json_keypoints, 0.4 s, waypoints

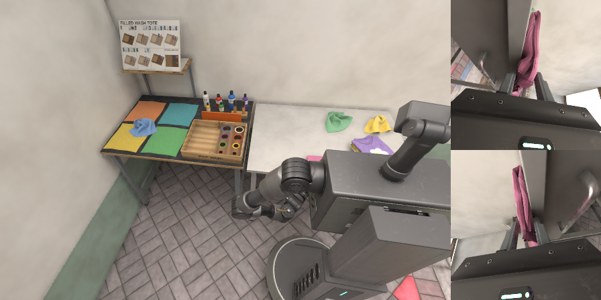R 365 -59 796, 82 57 0, 0 0 -100, 32. L 358 77 796, 82 -58 0, 0 0 100, 38. Base. Camera -407 391 1855, 65 16 -74, 18 -98 -6
{"right": {"points": [266.8, -127.8, 796.9, 365.2, -59.0, 822.3, 365.0, -59.1, 770.4]}, "left": {"points": [260.1, 146.1, 796.3, 358.3, 77.0, 824.9, 358.2, 77.0, 767.2]}, "base": [0.0, 0.0, 0.000]}

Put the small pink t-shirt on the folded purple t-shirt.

{"right": {"points": [265.8, -127.4, 791.5, 364.2, -58.6, 811.3, 364.1, -58.6, 771.3]}, "left": {"points": [258.2, 146.2, 790.8, 356.4, 77.3, 810.5, 356.4, 77.3, 770.9]}}
